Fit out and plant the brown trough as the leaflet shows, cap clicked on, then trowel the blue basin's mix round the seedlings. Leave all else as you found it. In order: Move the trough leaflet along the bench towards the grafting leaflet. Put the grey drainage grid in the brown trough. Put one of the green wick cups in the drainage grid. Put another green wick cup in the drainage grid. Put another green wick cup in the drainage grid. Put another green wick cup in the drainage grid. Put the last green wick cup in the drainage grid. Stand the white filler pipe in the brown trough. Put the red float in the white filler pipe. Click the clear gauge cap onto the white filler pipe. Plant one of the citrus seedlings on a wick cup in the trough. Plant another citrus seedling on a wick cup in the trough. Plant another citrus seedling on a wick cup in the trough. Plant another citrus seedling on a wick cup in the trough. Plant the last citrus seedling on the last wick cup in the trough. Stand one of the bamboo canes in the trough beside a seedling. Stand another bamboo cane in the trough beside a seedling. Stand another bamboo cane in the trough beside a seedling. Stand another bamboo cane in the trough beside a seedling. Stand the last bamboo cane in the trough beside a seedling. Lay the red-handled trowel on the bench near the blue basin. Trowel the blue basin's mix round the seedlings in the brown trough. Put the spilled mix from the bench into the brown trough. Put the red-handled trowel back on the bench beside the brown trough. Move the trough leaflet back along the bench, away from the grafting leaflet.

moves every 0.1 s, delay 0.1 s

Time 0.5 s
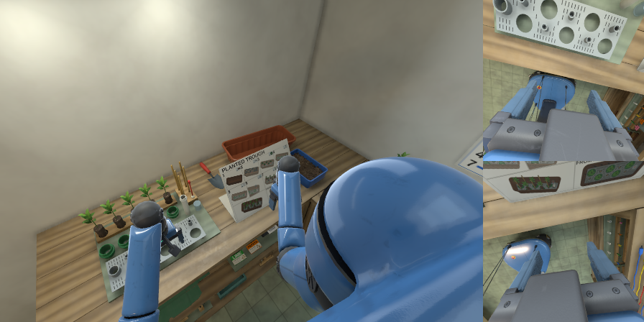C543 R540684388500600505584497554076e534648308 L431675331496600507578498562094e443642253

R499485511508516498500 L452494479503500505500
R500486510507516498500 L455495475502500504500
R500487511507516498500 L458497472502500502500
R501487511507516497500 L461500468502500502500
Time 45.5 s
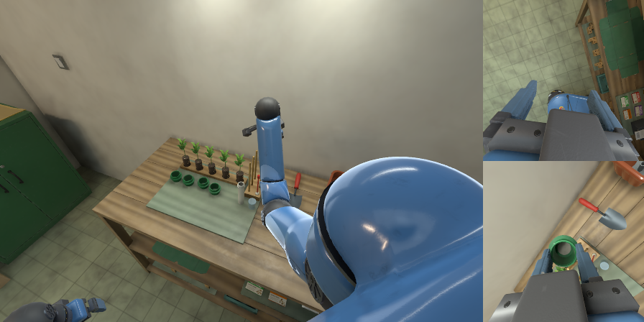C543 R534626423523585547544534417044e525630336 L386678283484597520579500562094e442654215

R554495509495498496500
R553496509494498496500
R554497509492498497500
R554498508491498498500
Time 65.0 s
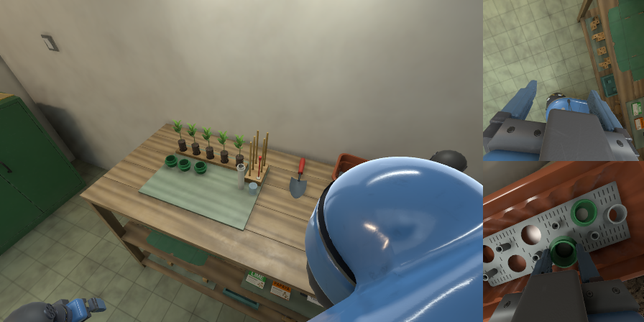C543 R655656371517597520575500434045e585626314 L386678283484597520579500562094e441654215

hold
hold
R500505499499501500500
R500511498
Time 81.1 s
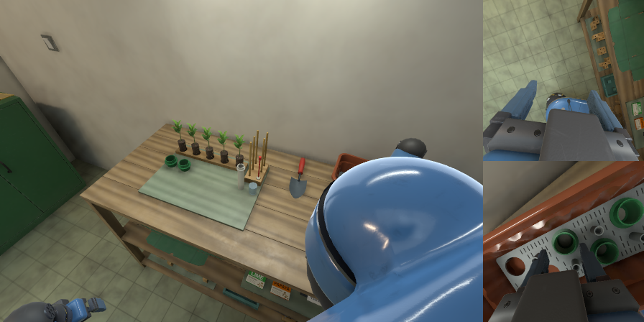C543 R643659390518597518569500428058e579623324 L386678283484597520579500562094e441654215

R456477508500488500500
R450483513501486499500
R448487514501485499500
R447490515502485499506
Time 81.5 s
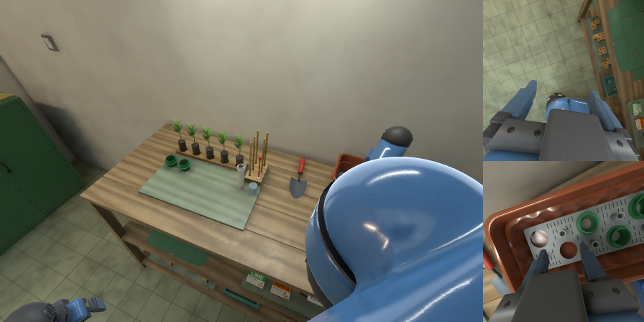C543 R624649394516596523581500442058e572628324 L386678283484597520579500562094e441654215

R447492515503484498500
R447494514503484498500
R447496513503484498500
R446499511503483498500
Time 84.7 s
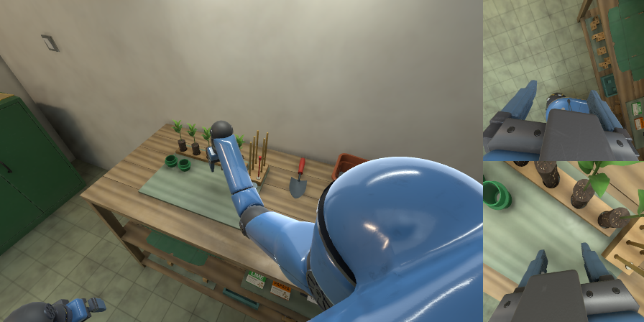C543 R475656413490597524592500539064e509631331 L386678284484597520579500562094e441654215

L500500500 B503502500
B509505500
B515509500
B520512500
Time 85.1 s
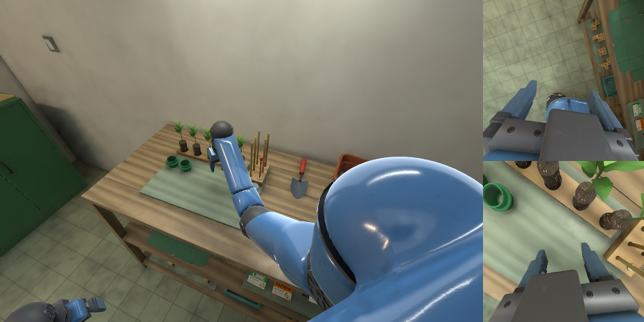C543 R475656413489596524592500539064e509631331 L386678284483596520579500562094e441654215

B525515500
B529517500
B531519500
B532520500
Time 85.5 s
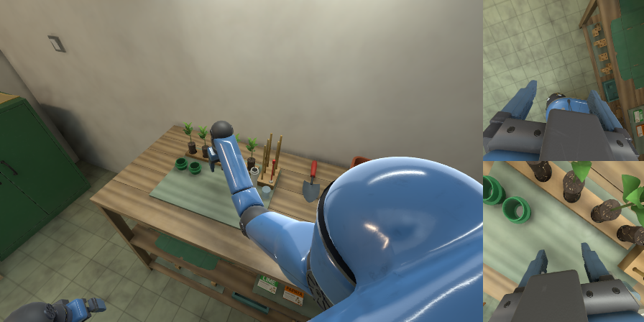C543 R475656413490597524592500539064e511631330 L386678283484597520579500562094e443654214

B533520499
B533519499
B531519500
B528517500
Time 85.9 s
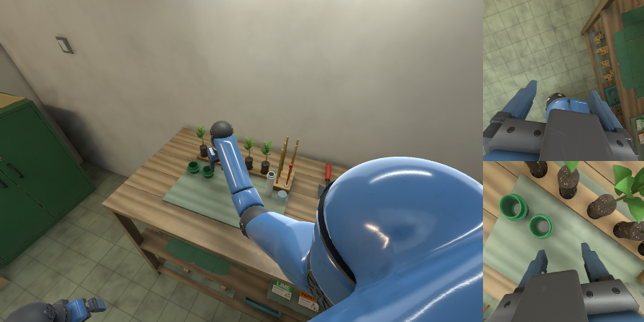C543 R475656413490597524592500539064e511631330 L386678283484597520579500562094e444654214

B524515500
B520512500
B514509500
B508505500
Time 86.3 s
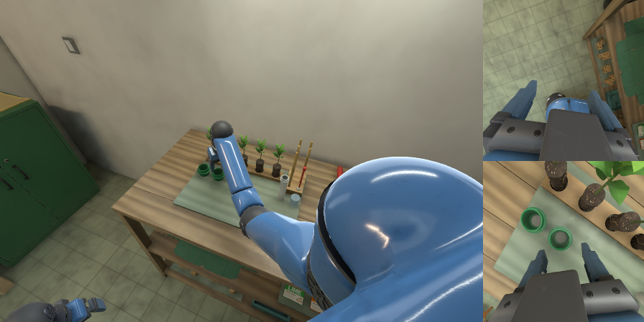C543 R475656413490597524592500539064e510631331 L387678283484597520579500562094e443654214

hold
hold
hold
hold
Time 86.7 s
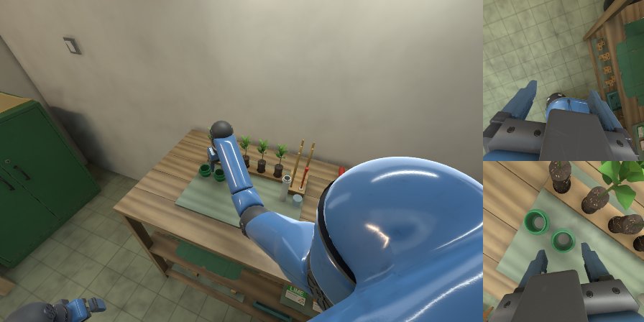C543 R475656413490597524592500539064e509631331 L386678283484597520579500562094e441654215

hold
R497510502
R496520504
R497521504
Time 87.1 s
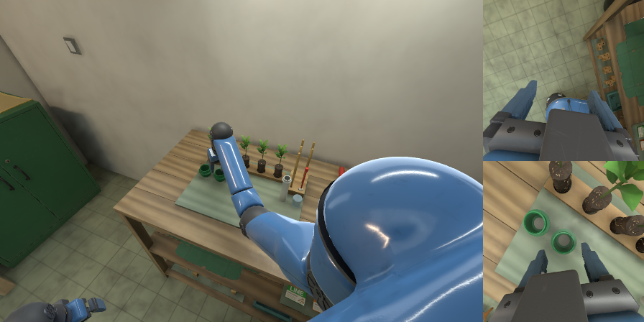C543 R475660414490597524592500539064e509631331 L386678283484597520579500562094e442654215

R498517504
R498516503
R498515503
R499509502
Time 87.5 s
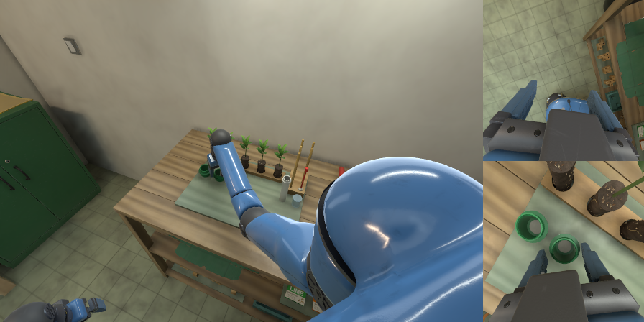C543 R473668416490597524592500539064e509632330 L386678283484597520579500562094e442654215

R500502501500500500500
hold
R501499500500500500460
R500500500500500500460
R500500500500500500460
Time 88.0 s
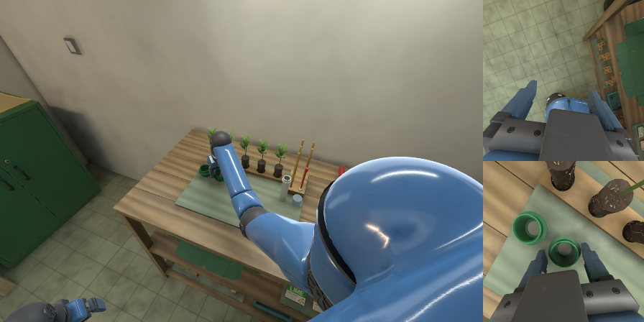C543 R473669416490597524592500539064e509631330 L386678283484597520579500562094e442654215

hold
R500499500500500500460
R500500499500500500490
R500500499500500500490
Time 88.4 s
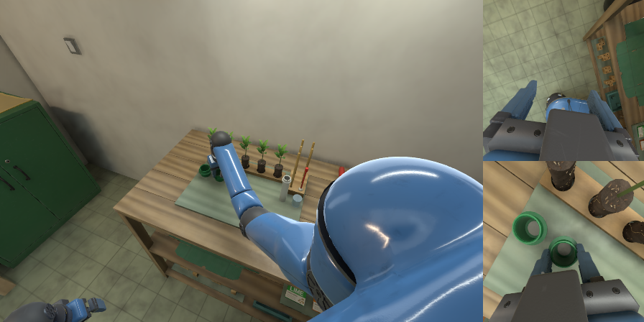C543 R473669416490597524592500539046e509631330 L386678283484597520579500562094e442654215

R500500500500500500490
R500500500500500500490
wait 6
R501500500
hold
hold
hold
R502483499
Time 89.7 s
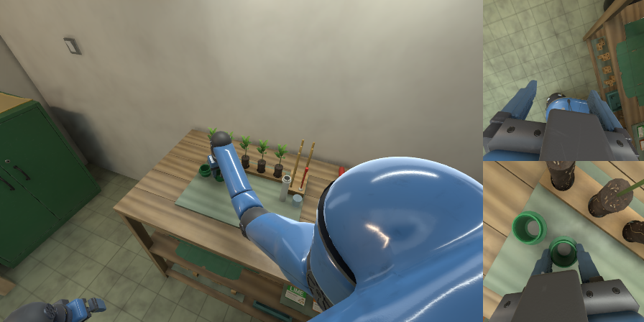C543 R473669416490597524592500539045e509632330 L386678283484597520579500562094e442654215

R507466498501501500500
R518459496503504501500
R528460494505506502500
R536462492507507503500
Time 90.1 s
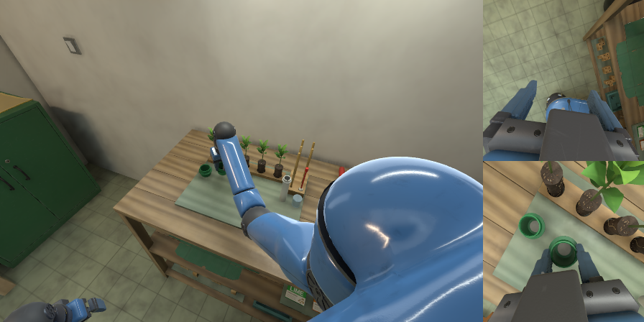C543 R479655415490596528594500535045e510632331 L386678283484597520579500562094e442654215

R540465492508508503500
R542467492509509503500
R542467492511510503500
R542467492512510502500
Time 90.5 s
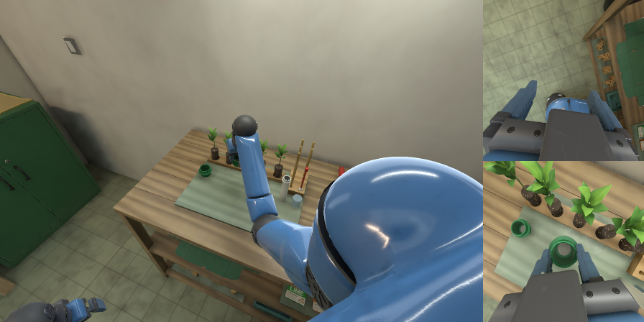C543 R496640411489590542597501523045e517636327 L386678283484597520579500562094e441654215

R543467493512510502500
R544468494512510502500
R546469495511509501500
R547472496510509500500
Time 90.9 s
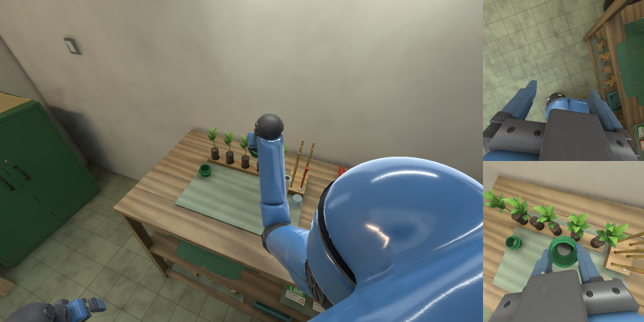C543 R516625408494580559600501509045e525640324 L386678283484597520579500562094e442654215

R548474496509509500500
R550476497508509499500
R552479498506509498500
R553483499504509498500
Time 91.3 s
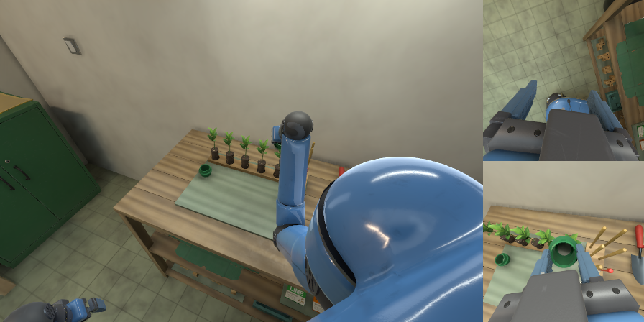C543 R538614406503572569600500495045e533640324 L386678283484597520579500562094e442654215

R553487500502509498500
R554493500500509498500
R554499499498509498500
R554505499496509499500
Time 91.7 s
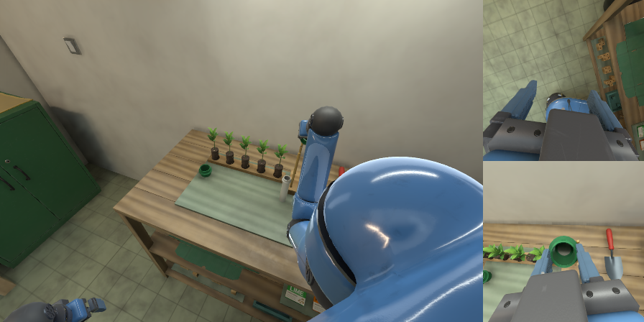C543 R562609406514571569598498482045e543637326 L386678283484597520579500562094e442654215

R553510498494508500500
R552515498492508501500
R550519497491508502500
R549523495491508503500
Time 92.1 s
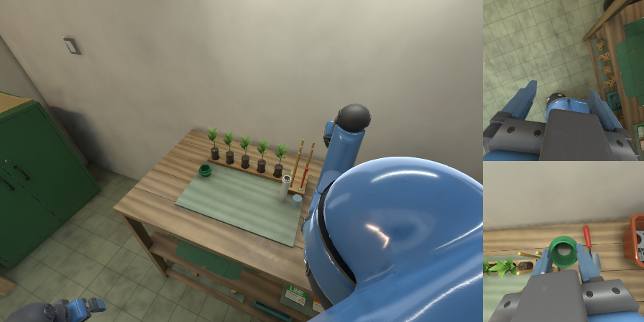C543 R585615405522578559595496470045e553634327 L386678283484597520579500562094e441654215

R548523494490508504500
R547522491490507504500
R548521489490507504500
R548520486491507505500
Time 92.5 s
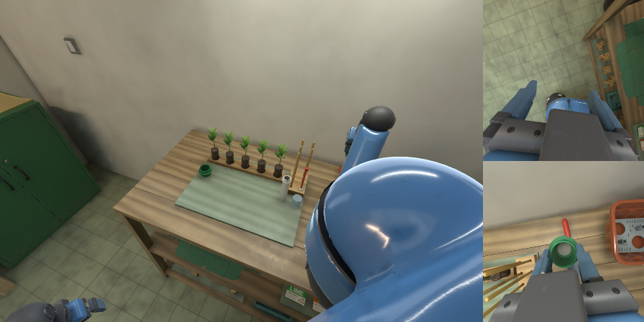C543 R607625402522587544592497460045e563631327 L386678283484597520579500562094e442654215

R547517482492508505500
R546515479493508504500
R546514477493507504500
R545514476494507504500
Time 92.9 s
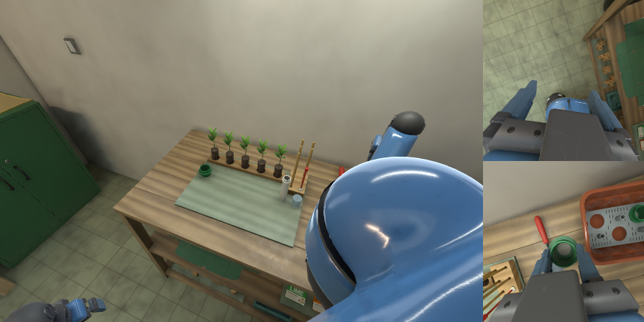C543 R628633393519593530587498450045e574626326 L386678283484597520579500562094e441654215

R545514474495507504500
R544516474496507503500
R543517475498507502500
R542520477499506501500
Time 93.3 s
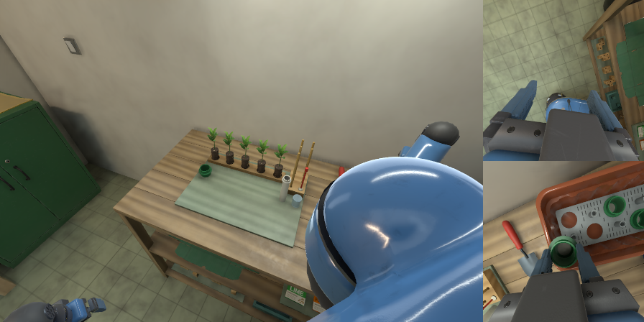C543 R648641382516596521581500441045e584620323 L386678283484597520579500562094e441654215

R541523479499506501500
R537530482500505500500
R531533486501504499500
R517522493
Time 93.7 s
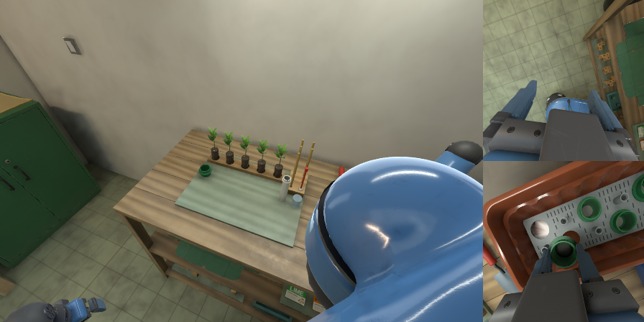C543 R666653373516597519576500435045e592616318 L386678283484597520579500562094e441654215

R505506499500501499500
hold
R498499501
R499501500
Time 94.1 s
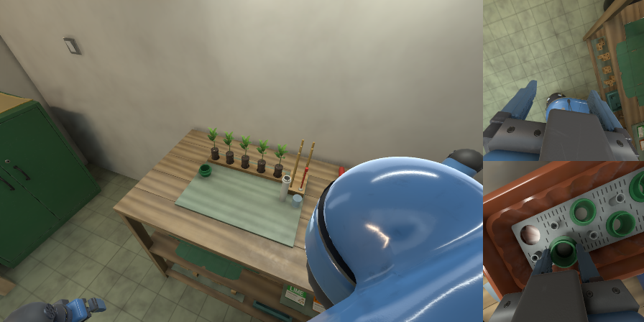C543 R669656372517597519574500433045e594615317 L386678283484597520579500562094e442654215

R499506500
R499511501
R499513501
R499513501501500499500
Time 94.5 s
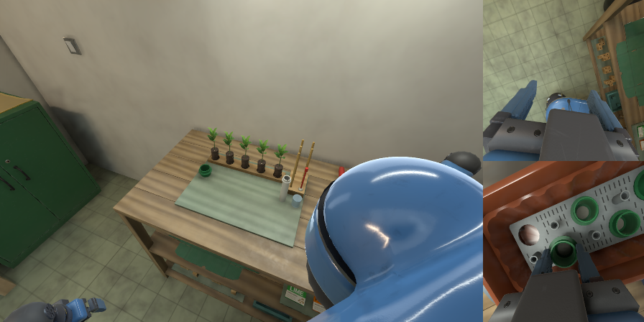C543 R668660372517597519574500433045e593616317 L386678283484597520579500562094e441654215

R499515500
R500516500
R500515500
R500514500
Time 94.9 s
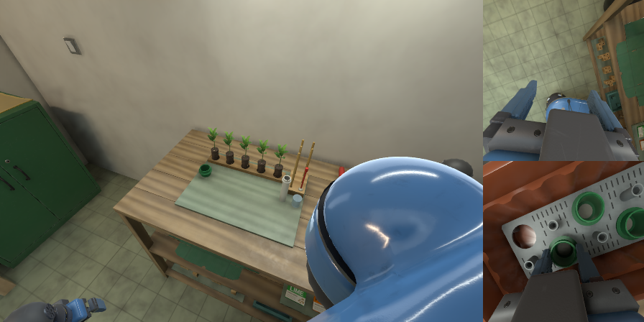C543 R668667372518596520574500433045e592618316 L386678283484597520579500562094e442654215

R500509500
hold
hold
R500500499500500500513
hold
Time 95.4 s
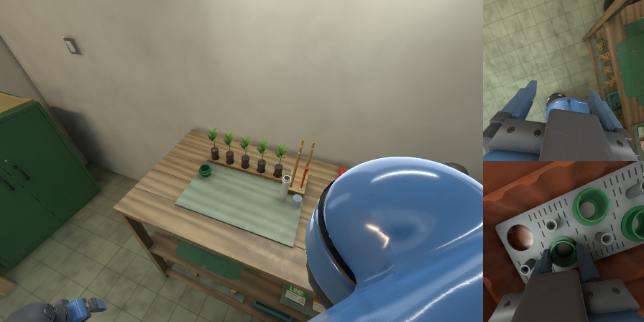C543 R668670372518596520574500433045e592618316 L386678283484597520579500562094e442654215

R500500500
hold
R499497500
R497484497
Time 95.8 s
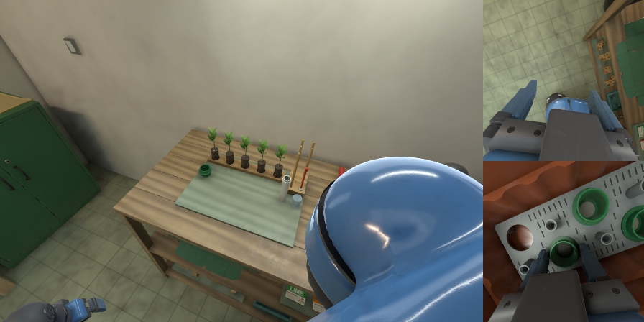C543 R668670372518596520574500433058e592618316 L386678283484597520579500562094e441654215

R493470494
R487462495500501500500
R480461499500503500500
R469466505500505500500
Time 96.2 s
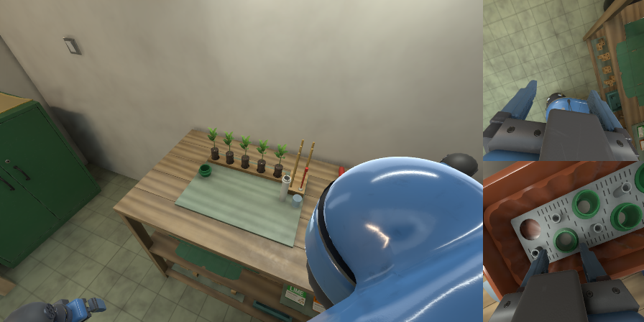C543 R664656371519596520574500432058e590621315 L386678283484597520579500562094e441654215

R459473510501507499500
R454479511502509498500
R452482509504510497506
R451483507507510495500
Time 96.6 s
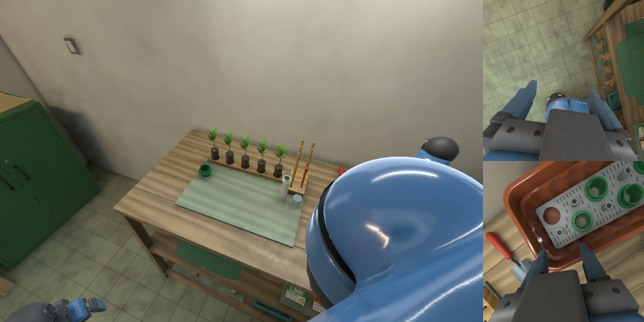C543 R646645374524595520565500424058e581627316 L386678283484597520579500562094e441654215

R451484505509510494500
R451484506510509494500
R451483508510507495500
R451482510511506496500
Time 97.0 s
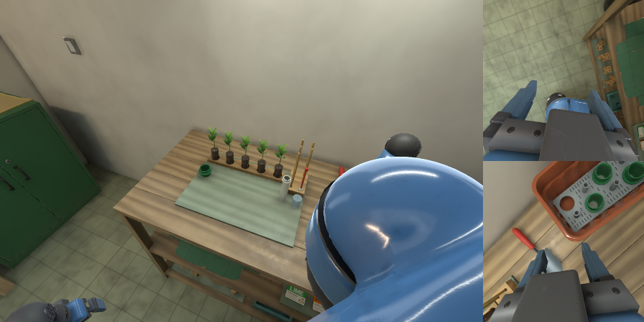C543 R624637377536589529554506416064e567637315 L386678283484597520579500562094e442654215

R451482512511506497500
R451482513511505499500
R451482514511503500500
R451483515511502500500
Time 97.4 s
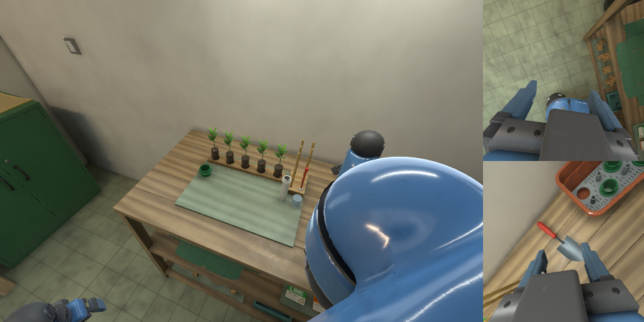C543 R602629383542581540548518414064e554642314 L386678283484597520579500562094e442654215

R451485515511502501500
R450487516510501503500
R448491516508500504500
R448496515506498505500
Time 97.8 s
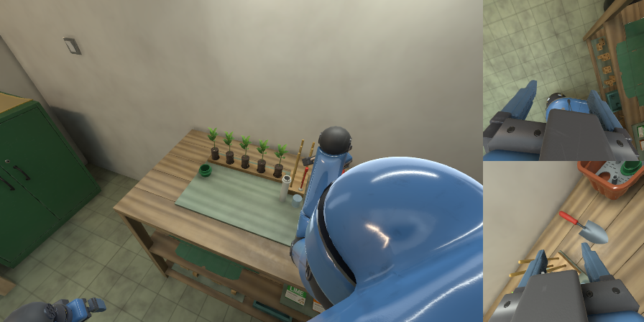C543 R580623390541575552545533417064e544644315 L386678283484597520579500562094e442654215

R448500514504497505500
R448506513501495505500
R448512512498493504500
R450518510495491503500
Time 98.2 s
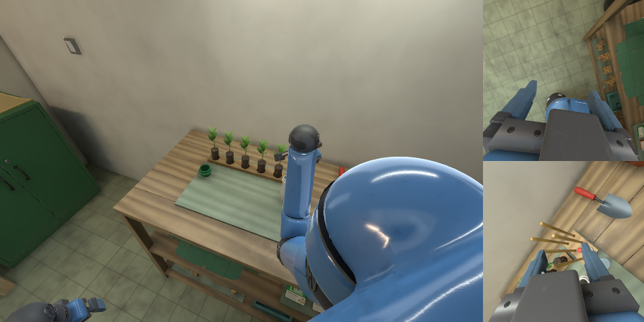C543 R556624396533575557547539421064e535644316 L386678283484597520579500562094e442654215

R453523508493488501500
R458525506491486500500
R464526504490485498500
R469525503491485497500
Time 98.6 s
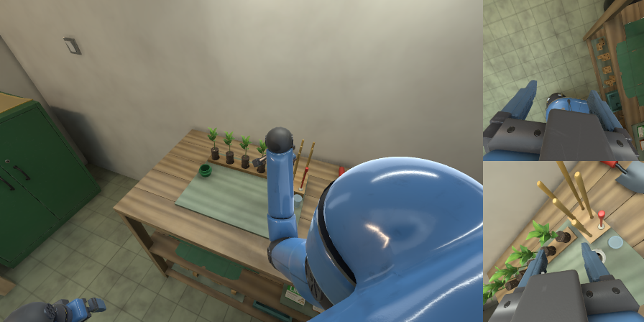C543 R536634399523582552561530426064e529645315 L386678283484597520579500562094e442654215

R471523502491484497500
R473521502491484498500
R474519503491484498500
R473516504492484497500
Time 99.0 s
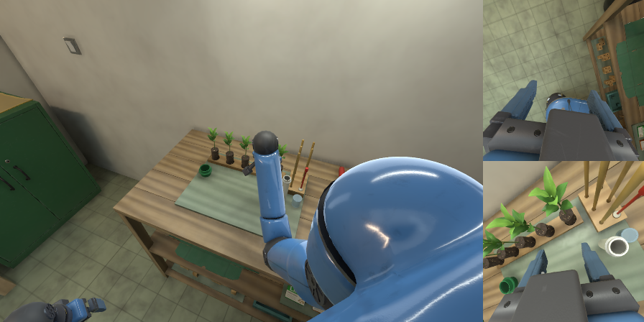C543 R523645401515588545578517440064e525645314 L386678283484597520579500562094e442654215

R472514505492484497500
R470512506493483498500
R469509507494483498500
R467507508495483498500
